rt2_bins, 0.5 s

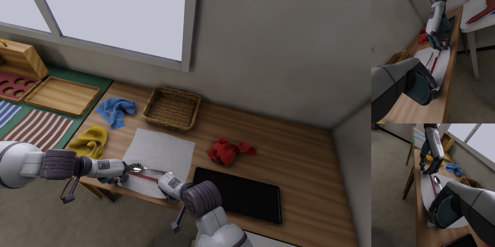R 602 -94 19, 0 0 -100, 32 95 0, 5, tips 22 46 152, 29 69 154, 6 73 154. L 552 119 19, 1 0 -100, -78 63 -1, 5, tips 22 -46 152, 30 -71 153, 6 -72 154. Base. Camera 440 -192 777, 54 22 -81, 46 -89 7

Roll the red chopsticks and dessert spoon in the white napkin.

0 128 128 129 128 128 128 255 129 144 123 128 117 124 128 122 126 128 128 129 128 128 128 255 130 113 123 128 138 125 129 133 126 128 128 128
